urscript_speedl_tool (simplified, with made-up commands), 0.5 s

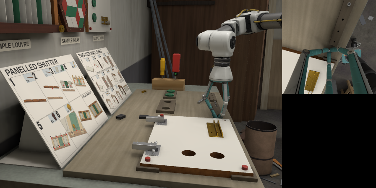R 306 330 1005, 1 100 0, 93 -1 -37, 5, tips 0 -8 199, 8 5 199, -8 5 199. Base. Camera 360, 0 23 97, 100 -1 0

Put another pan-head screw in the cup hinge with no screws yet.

speedl(in_tool([-0.001, -0.001, -0.001, 0.01, -0.01, -1.66]), a=5)
rq_move(253)
set_thumb([0.000, 0.000, 0.000])
set_index([0.000, 0.000, 0.000])
set_middle([0.000, 0.000, 0.000])
set_base([0.000, 0.000, 0.000])
